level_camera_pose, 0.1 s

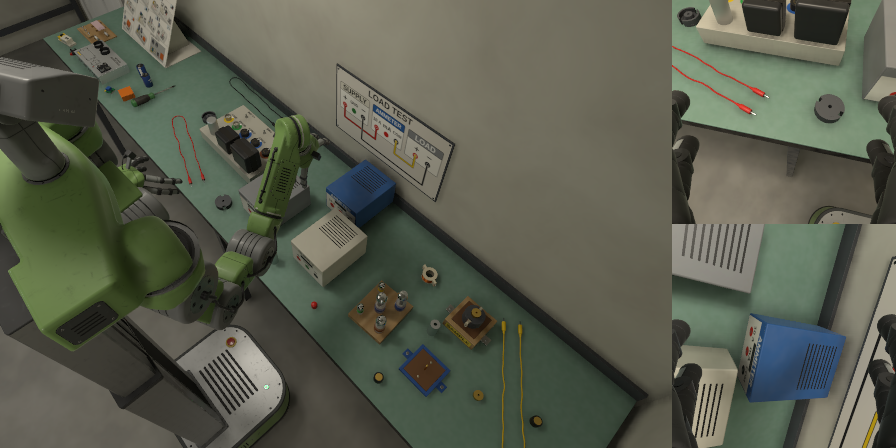R -74 969 875, 12 89 44, 46 -44 77, 126, tips 18 -74 147, 18 74 147, -18 74 147, -18 -74 147. L -544 1028 868, 45 61 65, 81 3 -59, 126, tips 18 74 147, 18 -74 147, -18 -74 147, -18 74 147. Base. Camera 1245, 0 83 56, 100 0 0
R482742469512589544546456577126t500500500i500500500m500500500r500500500 L364757467545561565581503441126t500500500i500500500m500500500r500500500 B500500500

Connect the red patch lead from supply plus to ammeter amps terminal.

R483751463517589542518455588126
